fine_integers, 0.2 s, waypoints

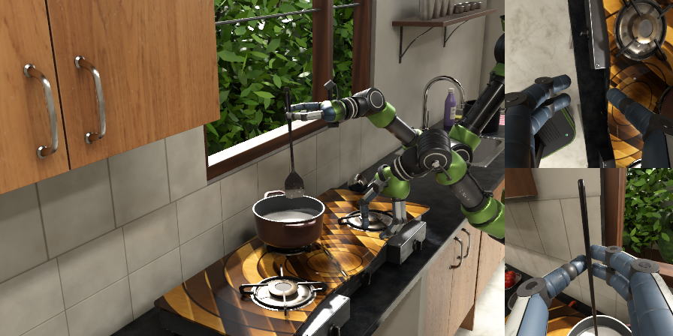R 721 151 1264, 98 21 -6, 21 -98 0, 0, tips 0 -8 145, 12 8 146, -12 8 146. L 462 399 1051, 27 13 -95, 84 -51 17, 41, tips 0 30 146, 12 -28 147, -12 -28 146. Base. Camera 392 1698 1638, 26 -91 -32, -96 -26 -4
72111,15117,126356,-21742,-2335,-20498,0,0,-811,14451,1151,789,14577,-1152,776,14592,46236,39940,105129,26676,15441,4819,4055,0,2950,14573,1151,-2827,14703,-1152,-2803,14643,0,0,0

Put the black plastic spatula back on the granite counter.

72070,15005,126564,-21627,-2339,-20622,0,0,1226,13346,1151,-1470,13308,-1151,-1475,13320,46236,39925,105135,26689,15444,4824,4033,0,2936,14573,1152,-2896,14704,-1152,-2789,14647,-1,-4,2
